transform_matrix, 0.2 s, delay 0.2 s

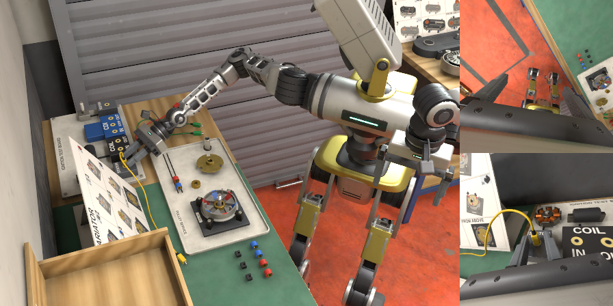R 290 -663 60, 84 -39 -37, -42 -91 -1, 30. L 373 153 387, 0 0 -100, 0 -100 0, 110. Base. Camera 1165 158 1096, -67 -35 -66, -46 89 0
right matrix: 0.336 -0.420 0.843 0.290 -0.162 -0.907 -0.388 -0.663 0.928 -0.006 -0.373 0.060; gripper: 0.030
left matrix: 1.000 0.002 0.001 0.373 0.002 -1.000 0.000 0.153 0.001 0.000 -1.000 0.387; gripper: 0.110
base: 0.000 0.000 0.000

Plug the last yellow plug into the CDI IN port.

right matrix: 0.325 -0.435 0.840 0.267 -0.160 -0.900 -0.405 -0.653 0.932 -0.003 -0.362 0.083
